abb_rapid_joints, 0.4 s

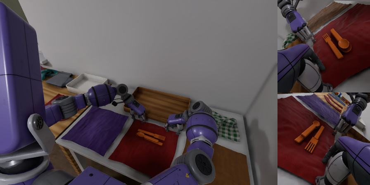R joints 96 36 -54 48 99 -87 -86, 601 -247 795, 0 2 -100, 0 100 2, 23, tips 15 20 124, 16 72 125, 6 43 74, -10 40 66. L joints 102 12 -73 53 99 -65 -59, 602 -39 796, 0 -2 -100, 0 100 -2, 23, tips 15 -20 125, 15 -73 125, 6 -43 74, -10 -40 66. Torso joints 344. Base. Camera 72 -302 1468, 71 34 -61, 41 -91 -3
T_ROB_R: MoveAbsJ [95.8,35.8,-53.7,47.6,99.2,-86.6,-86.5], vmax, fine, tool0;
T_ROB_R: g_MoveTo 22.7;
T_ROB_R: Set_thumb [15.0,20.1,124.3];
T_ROB_R: Set_index [15.6,72.1,125.4];
T_ROB_R: Set_middle [6.1,43.5,74.3];
T_ROB_R: Set_ring [-10.0,40.1,66.2];
T_ROB_L: MoveAbsJ [102.3,11.8,-73.1,53.2,98.7,-65.4,-58.5], vmax, fine, tool0;
T_ROB_L: g_MoveTo 22.6;
T_ROB_L: Set_thumb [14.9,-20.4,124.9];
T_ROB_L: Set_index [15.3,-72.7,125.3];
T_ROB_L: Set_middle [6.4,-43.4,74.3];
T_ROB_L: Set_ring [-10.0,-40.2,66.3];
Set_torso [344.2];
Set_base [0.0,0.0,0.0];

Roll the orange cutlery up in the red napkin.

T_ROB_R: MoveAbsJ [95.4,35.5,-53.7,48.3,99.2,-86.1,-85.7], vmax, fine, tool0;
T_ROB_R: g_MoveTo 11.9;
T_ROB_R: Set_thumb [15.0,26.6,124.3];
T_ROB_R: Set_index [14.7,63.7,125.5];
T_ROB_R: Set_middle [6.1,43.8,74.6];
T_ROB_R: Set_ring [-9.3,40.1,66.3];
T_ROB_L: MoveAbsJ [102.2,10.5,-73.1,51.8,98.6,-65.2,-58.9], vmax, fine, tool0;
T_ROB_L: g_MoveTo 9.9;
T_ROB_L: Set_thumb [14.8,-30.2,124.0];
T_ROB_L: Set_index [14.4,-64.3,125.4];
T_ROB_L: Set_middle [6.4,-43.5,74.3];
T_ROB_L: Set_ring [-10.0,-40.0,66.3];
Set_base [0.2,0.0,0.0];
